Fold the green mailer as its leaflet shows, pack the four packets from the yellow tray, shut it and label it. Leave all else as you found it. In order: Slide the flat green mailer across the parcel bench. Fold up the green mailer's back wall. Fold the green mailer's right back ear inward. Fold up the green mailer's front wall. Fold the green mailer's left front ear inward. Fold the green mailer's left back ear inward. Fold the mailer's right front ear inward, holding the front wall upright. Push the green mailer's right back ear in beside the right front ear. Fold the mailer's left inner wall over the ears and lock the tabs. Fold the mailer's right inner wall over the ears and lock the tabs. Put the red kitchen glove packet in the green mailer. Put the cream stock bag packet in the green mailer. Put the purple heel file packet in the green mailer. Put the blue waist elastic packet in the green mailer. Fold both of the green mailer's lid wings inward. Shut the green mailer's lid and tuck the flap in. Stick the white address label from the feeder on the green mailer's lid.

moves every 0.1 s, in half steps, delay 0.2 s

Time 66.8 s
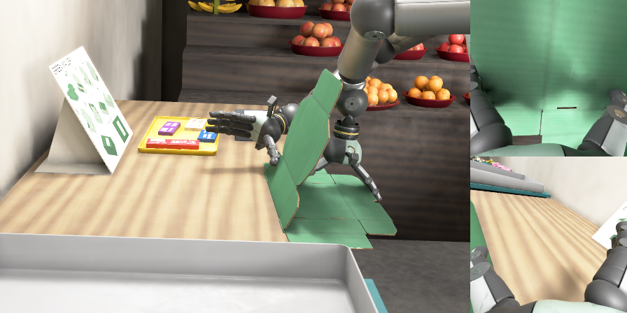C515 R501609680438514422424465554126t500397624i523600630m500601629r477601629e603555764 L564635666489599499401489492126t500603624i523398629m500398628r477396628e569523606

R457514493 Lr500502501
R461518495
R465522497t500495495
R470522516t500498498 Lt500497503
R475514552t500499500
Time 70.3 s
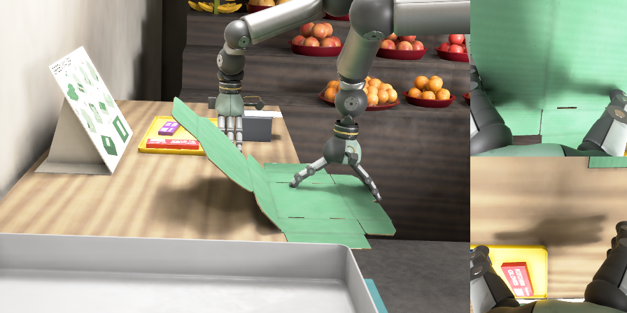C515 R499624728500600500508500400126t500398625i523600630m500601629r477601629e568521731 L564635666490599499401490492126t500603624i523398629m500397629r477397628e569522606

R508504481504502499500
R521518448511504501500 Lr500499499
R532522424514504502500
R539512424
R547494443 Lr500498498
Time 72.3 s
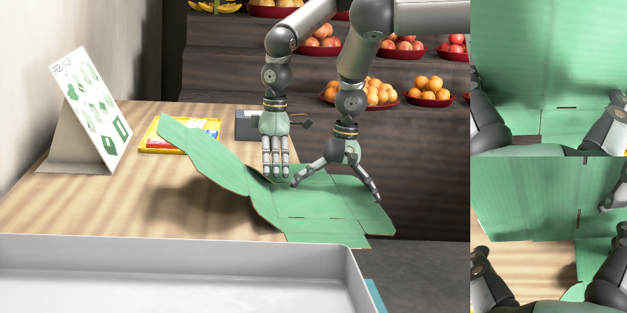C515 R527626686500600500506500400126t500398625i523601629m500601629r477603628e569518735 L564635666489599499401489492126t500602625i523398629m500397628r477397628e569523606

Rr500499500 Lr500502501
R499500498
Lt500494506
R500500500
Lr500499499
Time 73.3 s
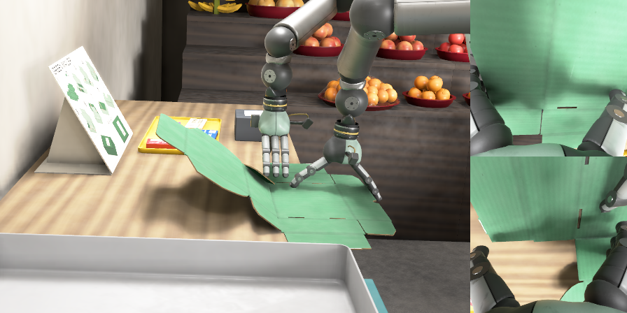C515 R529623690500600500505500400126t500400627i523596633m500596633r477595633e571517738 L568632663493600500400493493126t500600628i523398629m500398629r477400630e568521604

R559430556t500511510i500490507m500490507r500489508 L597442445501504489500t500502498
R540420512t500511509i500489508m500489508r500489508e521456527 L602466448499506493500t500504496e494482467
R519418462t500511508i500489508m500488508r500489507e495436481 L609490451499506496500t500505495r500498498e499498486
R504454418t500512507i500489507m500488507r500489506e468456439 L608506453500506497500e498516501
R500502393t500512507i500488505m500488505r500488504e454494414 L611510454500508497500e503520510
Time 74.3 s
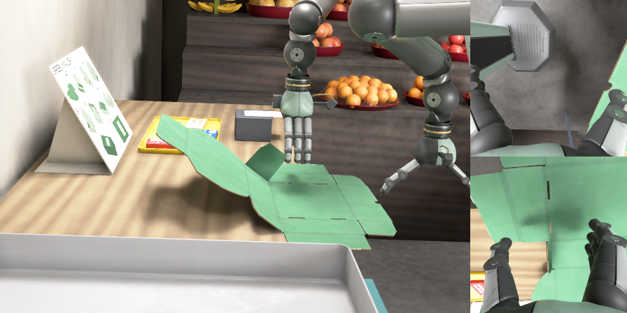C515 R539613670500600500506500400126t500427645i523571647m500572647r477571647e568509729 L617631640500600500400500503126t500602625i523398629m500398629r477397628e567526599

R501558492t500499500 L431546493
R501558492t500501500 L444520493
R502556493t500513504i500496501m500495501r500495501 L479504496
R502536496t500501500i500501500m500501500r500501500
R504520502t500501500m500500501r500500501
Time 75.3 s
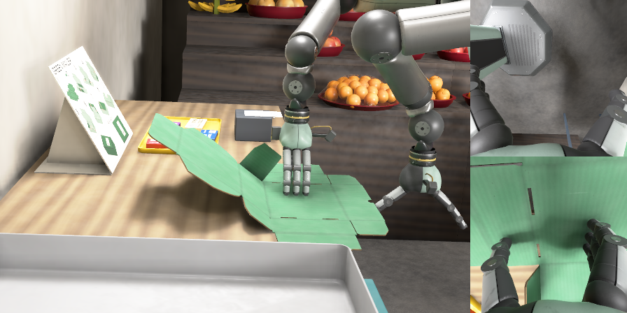C515 R539628667500600499506499400125t500426645i523569647m500569647r477569647e566519725 L607642639500600500400500503126t500602625i523398629m500398629r477397628e567532591

Rt500507502i500498501m500498501r500498501 L499500498
Rt500506502
hold
Rt500505502i500499501
Rm500499500r500499500
L496486498
L489456499e495458497
L483434498500500503500
L476428498499500508500
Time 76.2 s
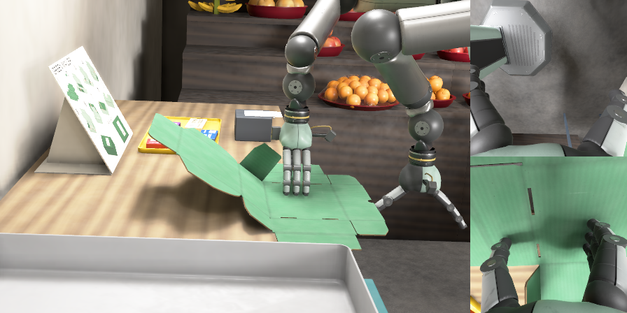C515 R539628667500600499506499400124t500426645i523569647m500569647r477569647e566519725 L607639639500600500400500503126t500601626i523398629m500398629r477397628e567528590

Ri500499500 L468432497500500510500
Rt500504501 L452444497500500510500t500504497
L437462494499500511500t500505496
L427486494499500511500t500505495
L422506495499500511500
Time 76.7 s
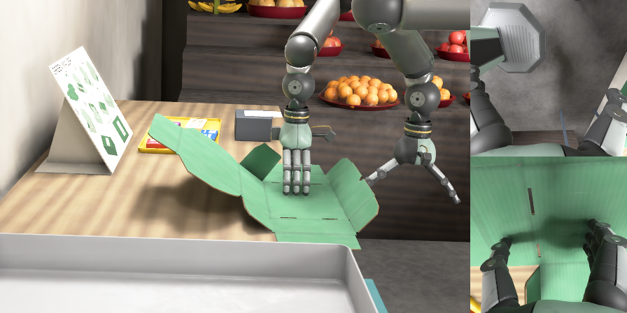C515 R539628667500600499505499400125t500426644i523569646m500569647r477569647e566519725 L598624638494600500400494503126t500600627i523398629m500398629r477397628e566514587

Rr500500501 L427526494500500510500t500506494
Rt500503501i500500501m500500501 L447530493499500506500e498510494
L472520497t500506494
Lt500506494
Rt500504502r500499500
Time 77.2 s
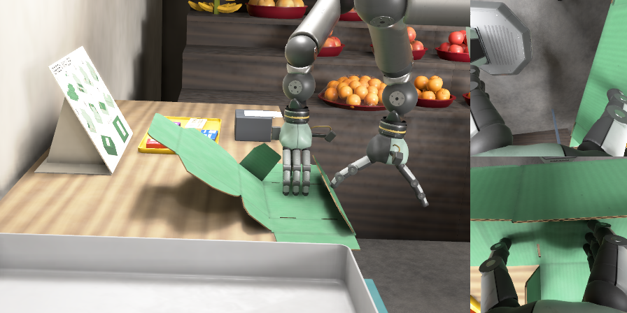C515 R538628667500600499505499400125t500427644i523569647m500569647r477569647e566519725 L582627637487599499401487504126t500601626i523398629m500398629r477397628e566514584

Rt500505502i500498500m500498500 L499502498500500500500t500507493
Rt500506502r500498500
Lt500507493
Rt500506502 Lt500507492
Rt500504502i500499501m500499501r500499501 L518494501500500497500t500508492
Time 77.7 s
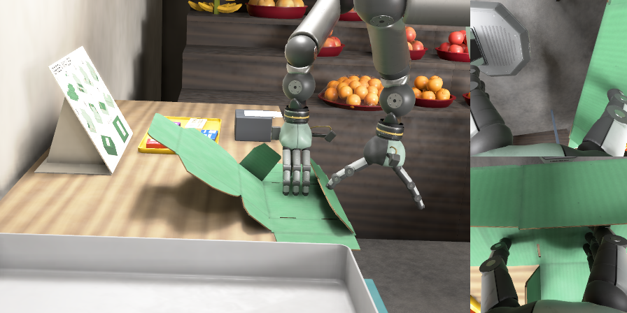C515 R538628667500600499505499400125t500426644i523569646m500569647r477569647e566519725 L582627637486599499401486504126t500601626i523398629m500398629r477397628e566514584

L561476503501498492500
L595470502502496486500
Rt500504501 L607480498502492483500
Rt500506502 L593492486500482484500t500503497
Rt500507502i500498500m500498500r500498500 L559498472500466487500t500500499e502512486
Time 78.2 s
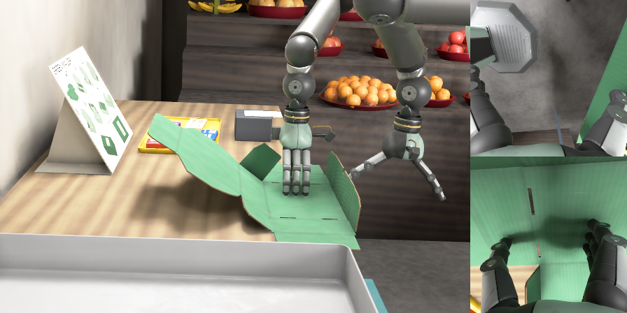C515 R538628667500600499505499400125t500427644i523569647m500569647r477569647e566519725 L599622637493600500400493500126t500603624i523398629m500398629r477397628e566514587

L517500454501452492500t500499500e500504444
Rt500506502 L483502432501442494500e506498404
Rt500505502i500499501m500499501r500499501e500518497 L466502415500438497500t500501499e515492379
L461502401500438500500
Rt500504502 L460502400500438500500
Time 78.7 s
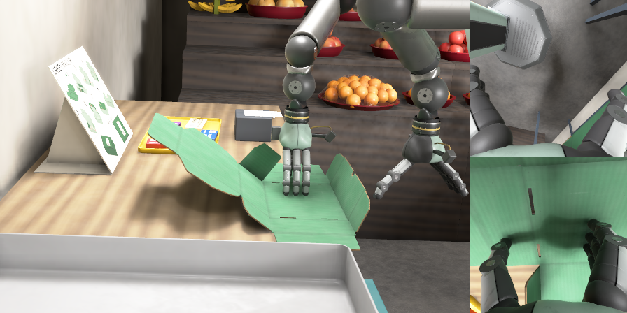C515 R538628667500600499505499400125t500426644i523569646m500569647r477569647e566520725 L601623620500600500413500451126t500601625i523398629m500398629r477397628e567515570

Rt500504501 L458506404500438500500
Rr500499500 L460512410498440501500
Rt500506502i500499500m500499500 L464514411498438501500e568518386
L471514414499438498500e576522395
Rt500505502 L482516415499438498500e579524406
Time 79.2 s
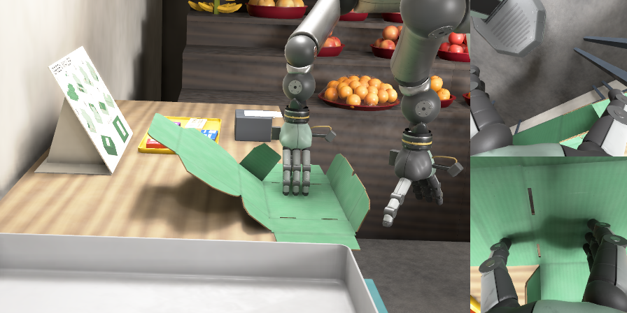C515 R538628667500600499505499400125t500426644i523569647m500569647r477569647e566520725 L591625598500600500449500414126t500602625i523398629m500398629r477397628e582516535

L494516418498438501500e584528419
Rt500504501 L511514420498436501500
L515510438498448501500
Rm500500501 L509506470500474500500
Ri500500501r500501500
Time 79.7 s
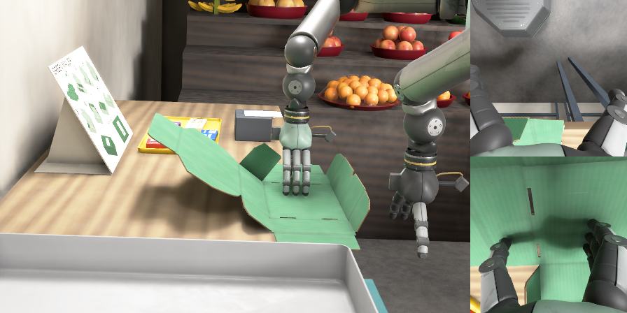C515 R538628667500600499505499400125t500426644i523569646m500569647r477569647e566520726 L591629576500600500503500400126t500602625i523398629m500398629r477397628e603521513

Rt500504502
hold
hold
L465498491500502500500
Rr500499500 L431494483500504500500
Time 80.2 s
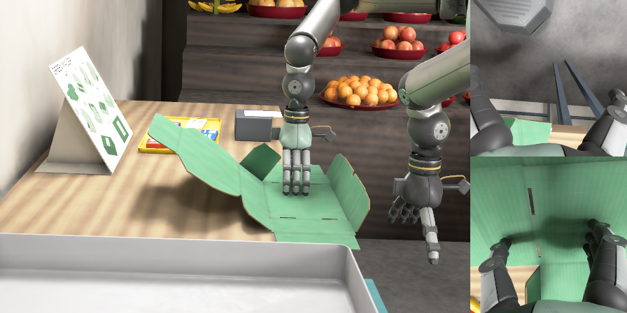C515 R538628667500600499505499400125t500426644i523569647m500569647r477569647e566520725 L590629575500600501505500400126t500602625i523398629m500398629r477397628e605521512

Rt500505502 L418484483500504500500
Ri500499500m500499500 L422476488
L424470501e469476522
L428470515
L432476533
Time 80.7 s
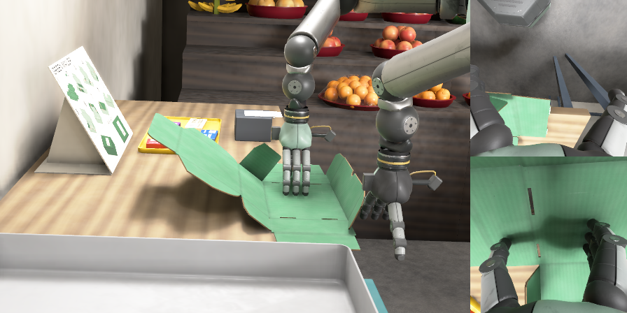C515 R538628667500600499505499400125t500426644i523569647m500568647r477568647e566520725 L569623573500600500503500400126t500602625i523398629m500398629r477398629e601517515

Rt500504501 L436482545
Rm500501500 L437488552498500501500
Ri500500501 L442494556
L460502562500500500500
L486508567e459506552
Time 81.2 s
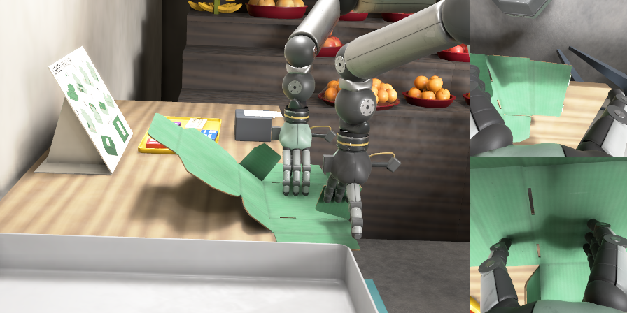C515 R538628667500600499505499400125t500426644i523569647m500569647r477569647e566520726 L553620585500600500503500400126t500602625i523400630m500398629r477398629e587515528

Rr500501500 L518516562i500497498e466508541
L537518550
Rt500503502 L531512529i500498498
L508502504498500501500
L480484462490500500500
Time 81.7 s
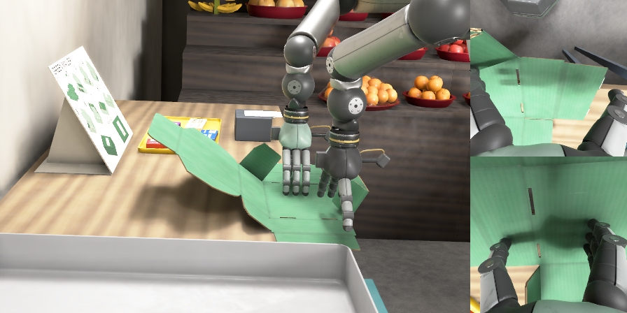C515 R538628667500600499505499400125t500426644i523569647m500569647r477569647e566520725 L557623598500600500503500400126t500602625i523397628m500398629r477398629e580517537

Rt500504501m500499500r500499500 L461468424483500498500
Rt500505501i500499500 L453462407479500499500
Rt500506502i500498500m500498500r500498500 L455466403479500499500
L456472402479500499500i500499500e505472496
Rt500505502i500499501m500499501r500499501 L458478404482500499500i500499500
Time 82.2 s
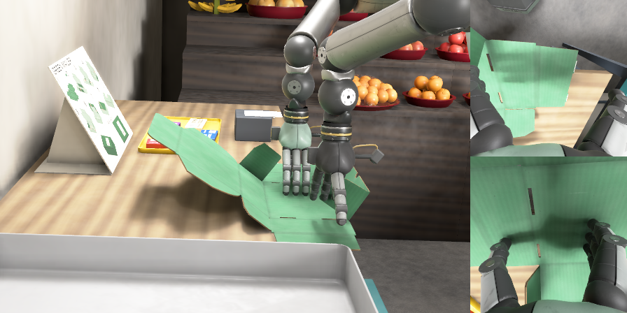C515 R538628667500600499505499400125t500426644i523569647m500569646r477569646e566520725 L548616579500599486503486401126t500602625i523398629m500398629r477398629e582511535

L448486414487500500500i500501501
Rt500504502 L434496425492500499500
L417516456500500500500i500501500
L403532487510500503500
Rt500505502 L396538503515500503500
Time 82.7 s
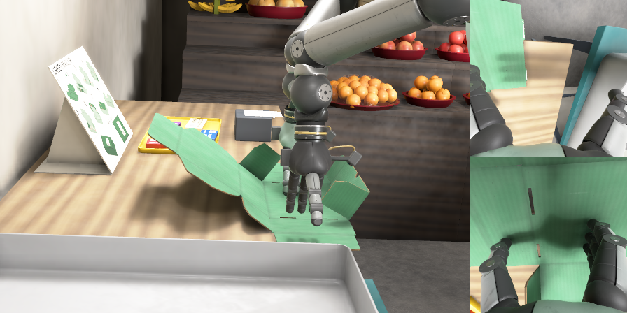C515 R538628667500600499505499400125t500426644i523569647m500569647r477568647e566520725 L529615558501598478503478402126t500602625i523398629m500398629r477398629e581510536

Rt500506502i500499500 L397538507517500502500e457538572
Rt500507502m500499500r500499500 L404538517517502502500
L414536526514502502500
L456526544507500502500
Rt500506502 L502508557502500503500e491500517
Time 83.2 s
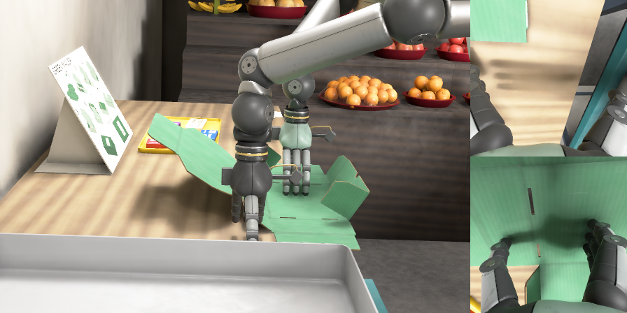C515 R538628667500600499505499400125t500426644i523569647m500569647r477569647e566520725 L506625561502600492502492400126t500602625i523398629m500398629r477398629e571521556

Rt500505502 L542484544
Ri500499500m500499500r500499500 L564466526501500502500
Rt500504501 L565456531506500501500
L556460545507500499500i500499499
Ri500500501m500500501r500500501 L554474559507500499500
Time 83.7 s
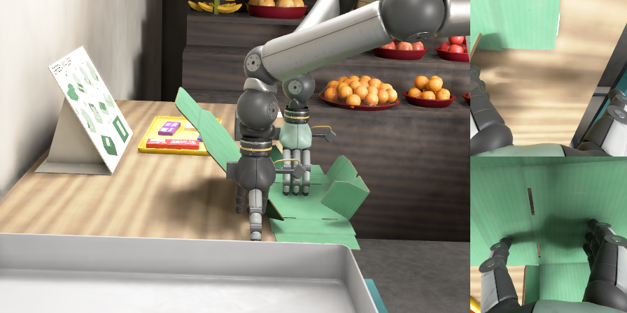C515 R538628667500600499505499400125t500426644i523569646m500569646r477569646e566520725 L515620572500600494503494400126t500602625i523398629m500398629r477398629e574516547

L556490565507500499500
Rt500504502 L547504570506500498500i500497498
L530516571504500499500i500498498
L500532568i500499500e476520547
L476540557i500501501r500497497e468524563
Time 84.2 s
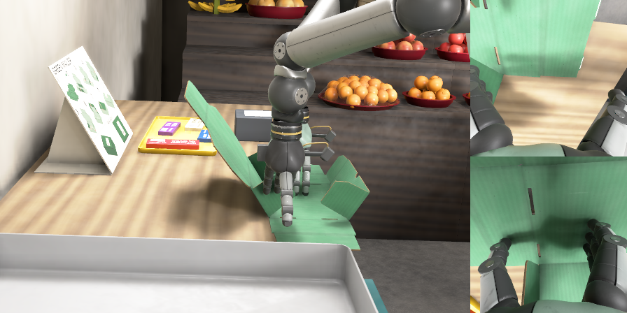C515 R538628667500600499505499400125t500426644i523569647m500569647r477569647e566520726 L527619589500600499503499400126t500602625i523397628m500398629r477400631e576515544

L479530534r500497498
Rt500505502i500499500 Lr500498498
Rm500499500r500499500
hold
hold
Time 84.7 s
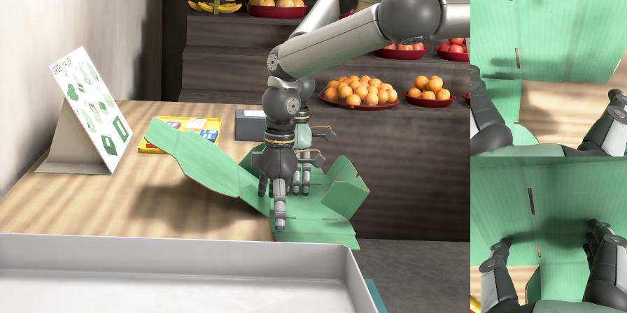C515 R538628667500600499505499400125t500426644i523569647m500569647r477569647e566520725 L524624597500600500503500400126t500602625i523398629m500398629r477397628e572519553

L526470472492500499500t500499501i500502501m500502501r500502501
L555438444483500498500t500496505i500506504m500506504r500506504
Rt500504501 L565420437482500499500t500492507i500509505m500509505r500509505e526428455
L564416445483502498500t500489509i500511506m500511506r500510506e525416468
L550412476490512497500t500488509i500511507m500511507r500511507e522414486
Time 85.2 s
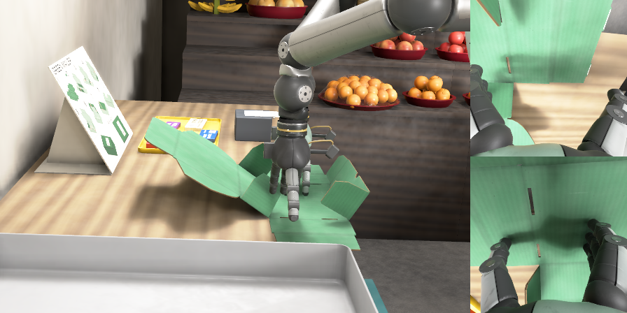C515 R538628667500600499505499400125t500426644i523569646m500569647r477569647e566520725 L533614587500600491503491400126t500599628i523404633m500404633r477404632e576509545

Ri500500501m500500501 L536416507498524494500t500489509i500511508m500511508r500511508e518426496
Rr500501500 L526446530504542489500t500490508i500511508m500511508r500512508e506452511
Rr500501500 L521482540507556487500t500490507i500512507m500512507r500512507
Rr500499500 L519504546509562485500t500489506i500512505m500512505r500512505
Rr500499500 L519508551510564487500t500488505i500506503m500506503r500510503
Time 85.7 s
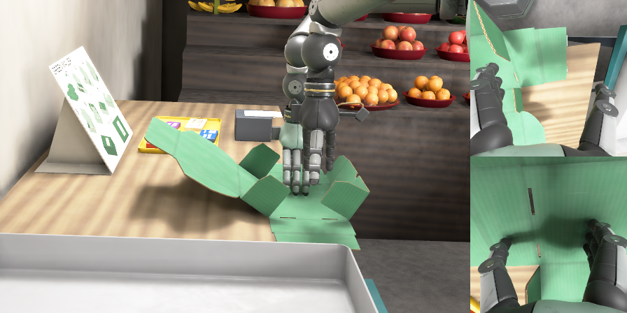C515 R538628667500600499505499400125t500426644i523569647m500569647r477570647e566520725 L543598589502599489473490404126t500584640i523420644m500420644r477420643e579494543

Rm500499500 L524510557510564490500t500490503r500502502
L530510561511562491500i500504501m500504501r500502501
L535510564514562492500t500503499i500503501m500503501r500504501
L536510563514562492500t500491504i500511502m500511502r500511502
L543508565512562493500t500498500i500502500m500502500r500501500
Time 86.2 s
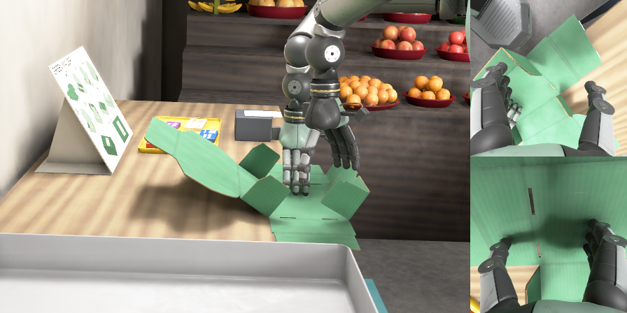C515 R538628667500600499505499400125t500426644i523569647m500569647r477569647e566520725 L550600605508600496423503436126t500573645i523429647m500429647r477430647e576495550

L544506562513558495500t500489503i500503501m500503501r500502501
L529504541509538495500t500503499i500497499m500496499r500496499
L510502513t500503498
Lt500504498i500498499m500498499
hold
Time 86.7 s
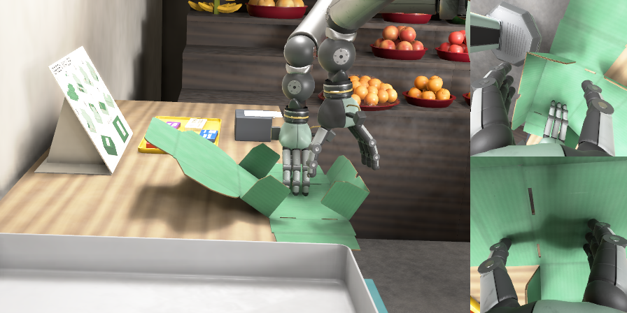C515 R538628667500600499505499400125t500426644i523569647m500569647r477569647e566520725 L559602617511599500405511472121t500570646i523432647m500431647r477431647e573495556

hold
hold
L511536530503516500500
L520572555504530502500
L509586551504534502500
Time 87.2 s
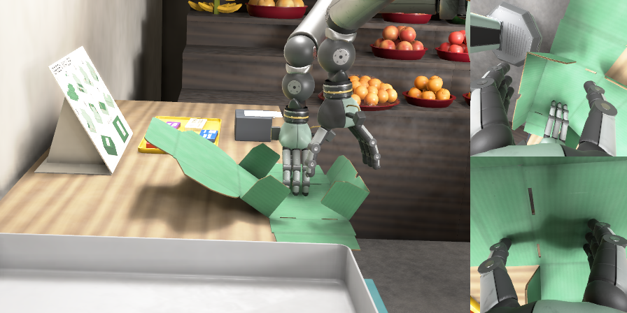C515 R538628667500600499505499400125t500426644i523569647m500569647r477569647e566520725 L560607621512599500403511479122t500571645i523431647m500431647r477431647e572497558

L485578529504530502500
L456552509503518500500
L442526500
L455518497
L483522498r500502500
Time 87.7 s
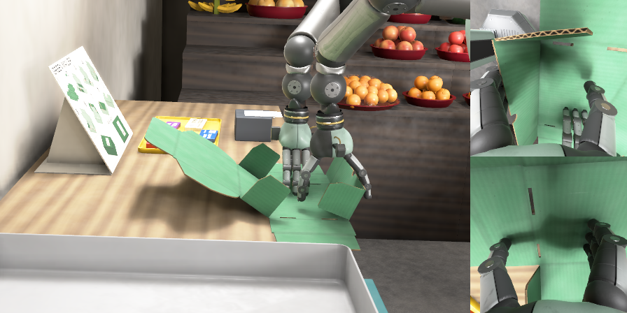C515 R538628667500600499505499400125t500426644i523569647m500569647r477569647e566520725 L552621626512599500401512497124t500571645i523430646m500429646r477429646e568508569

L497524500e497510510
R506512501 L499522498m500502500
R502472499 L499516498
R499426496503502500500 L499514498500500503500i500503501m500503501r500502501
R492390493501504502500t500501501m500501500r500501500 Lm500503502r500503502
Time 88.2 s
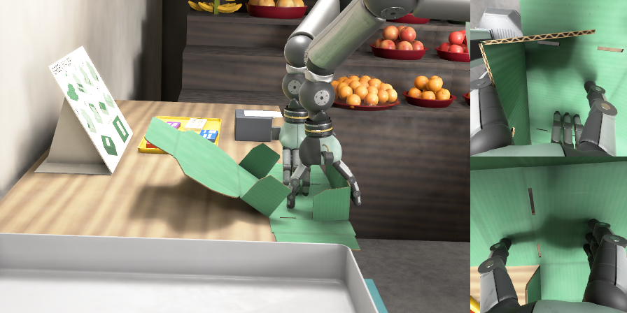C515 R539627667500600499506499400123t500428644i523569647m500569647r477569647e566519725 L551625626512599500401512497124t500571645i523428646m500429646r477429645e567510571

R499390498i500500499m500501500e506420505 Li500505502
R524416524e515424526 Lm500504502r500504502
R551448552502502499500e527448560 Li500505502m500505502r500505502
R569478573r500499500 Lm500506502r500505502
R576496581 Li500505502r500506502
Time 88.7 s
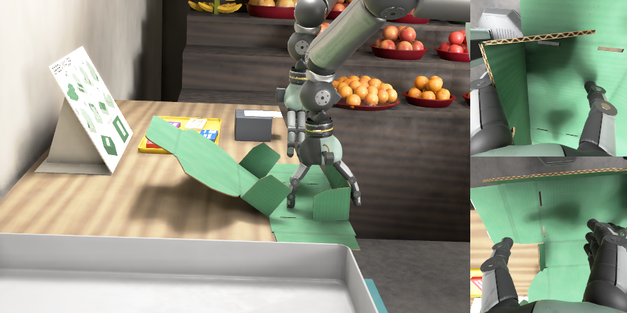C515 R545603673499600500503500400123t500429645i523569646m500570647r477570646e570502733 L551625626511599500401511497125t500572645i523429646m500428646r477429646e567510571

R578502581 Lm500506502
R578502581 Lr500506502
R577502579 Li500505502m500505502
R578506577e562506579 Lr500505502
R570522570e559514568 Lt500499500
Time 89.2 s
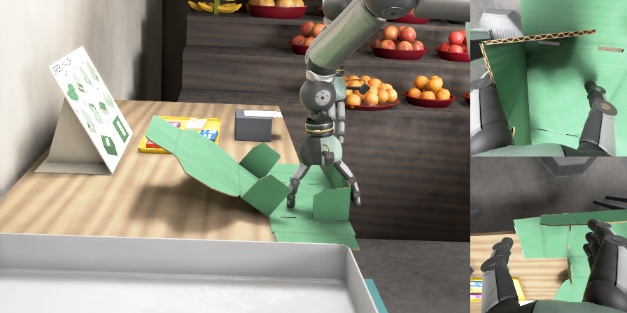C515 R566603695500600500503500400123t500429645i523569646m500570647r477569647e584503757 L552625626511599500401511497124t500572645i523430646m500431646r477431646e567510571

R556540558 Lr500504502
R527564535 Lt500498501
R497574512 Lm500504502
R456552502
R426522497 Lt500497501i500504502r500505502
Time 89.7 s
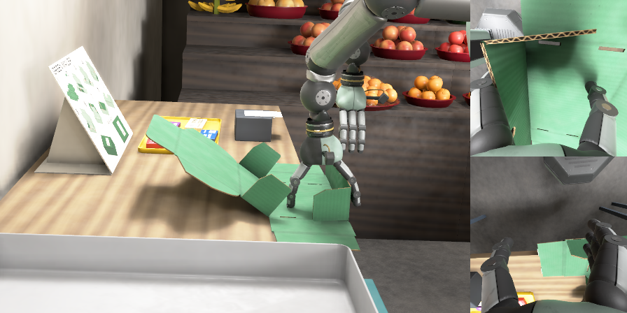C515 R575615706500600500503500400123t500429645i523569646m500570647r477569647e593510768 L552625626511599500401511497124t500572645i523431647m500431647r477430647e567510570

R415504482
R420500466
R428498450r500501500
R432498439
R440498430 Lt500497501
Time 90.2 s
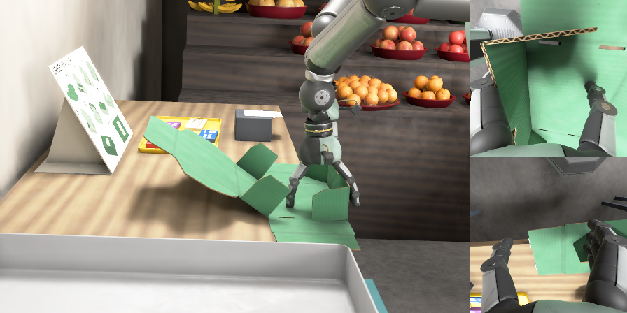C515 R553618698500600500503500400123t500429645i523569646m500570647r477568647e583512758 L551625627511599500401511497123t500572645i523431647m500431647r477432647e567510571

R453498427 Lr500502501
R493498429 Lm500503501
R531498435i500504500e478502459 Lm500501500r500499500
R532498460e488500479 Li500501500m500499500
Ri500504499e495498491
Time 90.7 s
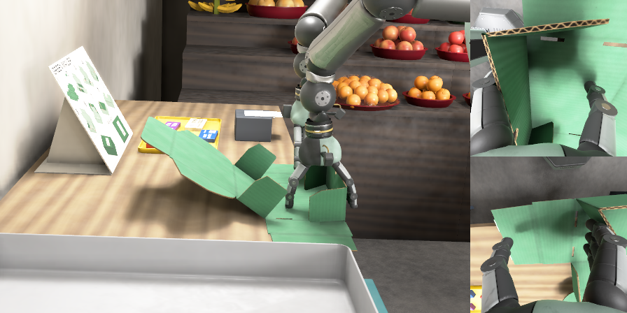C515 R548618682500600500503500400123t500429645i523567647m500569647r477570647e573513742 L551625626509600500400509497120t500571645i523433648m500434648r477433648e567510570

Li500500499m500499499r500499499
Li500499499m500499499
Li500498499
hold
R504500499 Li500499500
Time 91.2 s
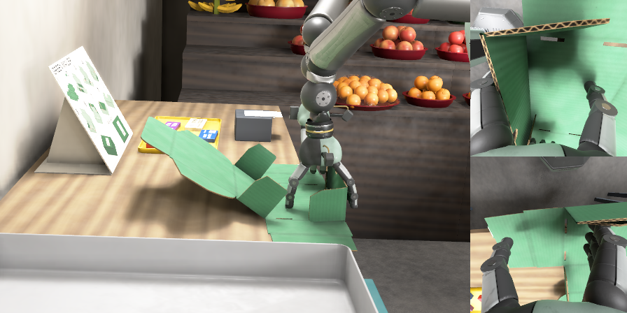C515 R550618680500600500503500400123t500429645i523570647m500569647r477570647e572513741 L551625626509600500400509497122t500571645i523432647m500431647r477431647e567510570

Li500499500
hold
Ri500500499
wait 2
R499482534500512500500t500503500i500497501m500498500r500497500 Lr500500501
R495466568498526501500t500507500i500493501m500494500r500493500 Lr500499500
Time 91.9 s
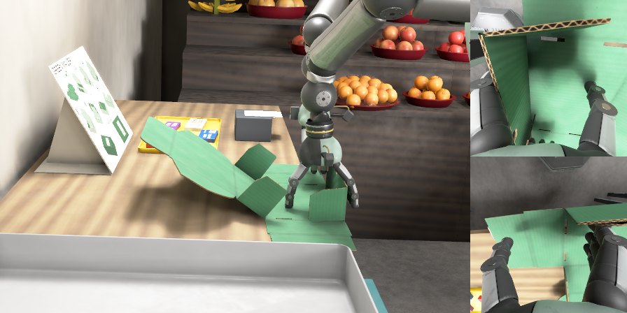C515 R550618680500600500503500400123t500429645i523570646m500569647r477570647e572513741 L551625626509600500400509497123t500571645i523430646m500431646r477431647e567510570

R491466576492538499500t500510500i500490501m500491500r500490500 Lr500500501
R487478561485546494500t500510500i500489500m500490500r500490500 Lr500501500
R480488536479550489500t500508500i500489500m500490500r500490500 Lt500497501i500501501
R477494516475552487500t500506500i500489500m500490500r500489500 Lr500502500
R474496505473552485500t500505500i500489500m500490500r500489500e526516530 Lm500500501
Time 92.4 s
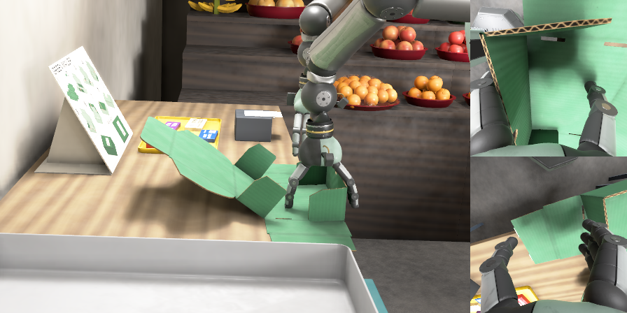C515 R548612695502600492472493404101t500440646i523558647m500559647r477558647e584512759 L551625626509600500400509497124t500572645i523430646m500431646r477430647e567510570

R473496501474550483500t500506499i500489500m500490499r500489500e519516521 Lt500496501
R472496497471548482500t500507499i500489500m500489499r500489500e517522522
R471496489468548485500t500508499i500495500m500490500r500495500e523528523
R471496482465548484500t500509500i500495500m500495500r500495500 Lm500501500
R472496477462546487500t500510500m500497500
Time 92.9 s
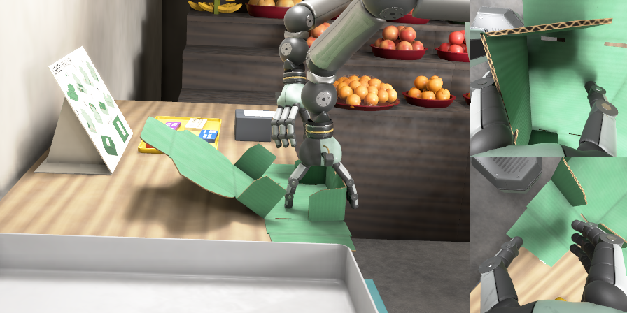C515 R540611695506592461427478436074t500449645i523541647m500541646r477541647e591518766 L550625627508600500400508497124t500572644i523430647m500430647r477431647e567510570

R472498471459542486500t500501500i500498500m500498500r500498500 Li500501500m500501500
R471496469457540488500t500511499i500492499m500491499r500492499 Lt500495502
R469496466455536487500t500501500i500499500m500499500r500499500 Lr500499500
R469494466452534487500t500504500
R467492467449532487500
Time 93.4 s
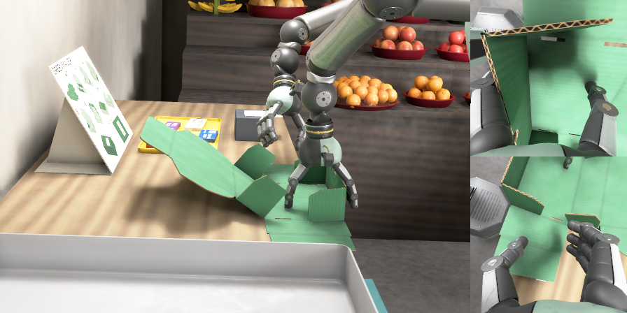C515 R532610689497574432407473475059t500459645i523536646m500535646r477535646e598529771 L550626627508600500400508497124t500572644i523431647m500431647r477431647e567510570

R467490470449530487500 L505508496
R463488473446526483500 Li500500499r500501500
R460486475445522482500e503564478 Lm500501499
R461486480446518479500 Lt500494502
R463486486450514481500 Li500499500
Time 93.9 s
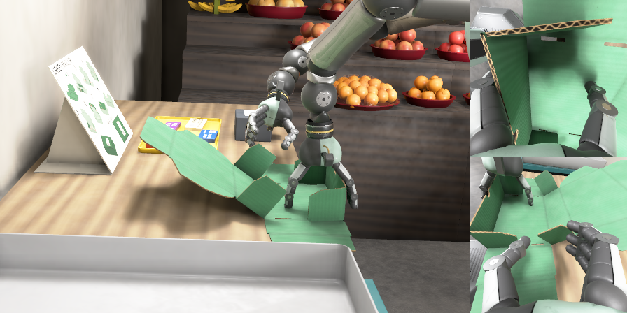C515 R522607681483536408402484512060t500460645i523538647m500537646r477537647e601544769 L550626627508600500400508497124t500572645i523431647m500431647r477430647e567510570

R478494492469508489500 Lm500499500
R495498497488504497500
hold
hold
R496502462 Li500501501m500500501
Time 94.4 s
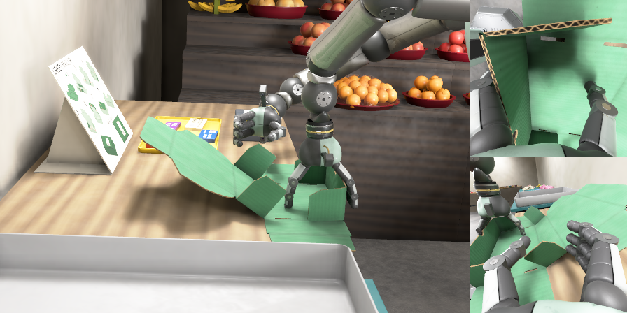C515 R515604678477510403403500523060t500460645i523538647m500538646r477537647e602554764 L550626627508600500400508497123t500571645i523430646m500430646r477430646e567510570

R493506432
R505514432500498500500
R524520456501496502500
R544510478501490504500 Lm500502500
R556494494502484506500
